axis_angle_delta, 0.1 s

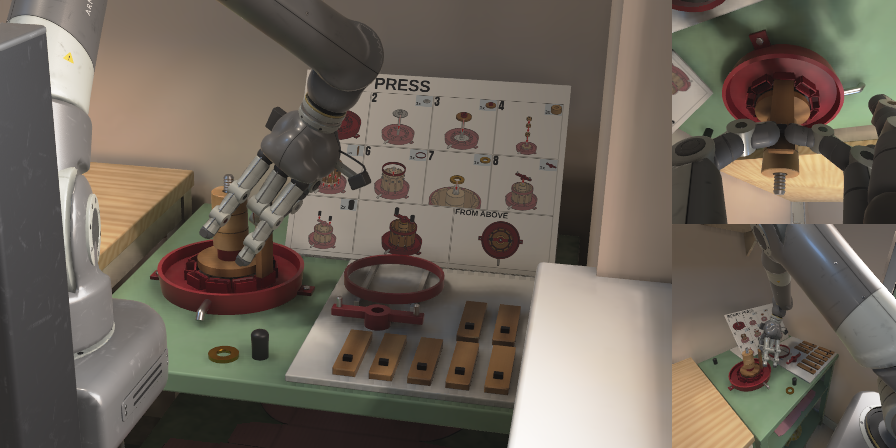R 602 -71 121, 14 43 -89, -95 30 0, 4, tips 0 -17 158, 30 98 175, 0 11 160, -30 108 171. Base. Camera -818 -510 683, 91 22 -36, 24 -97 1

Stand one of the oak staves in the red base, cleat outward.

position: -0.1 -0.1 -0.7; gripper: 0.0; thumb: 0.0 0.5 -0.3; index: 0.0 0.0 0.0; middle: 0.0 -0.8 -0.4; ring: 0.0 0.0 0.0
base: 0.0 0.0 0.0
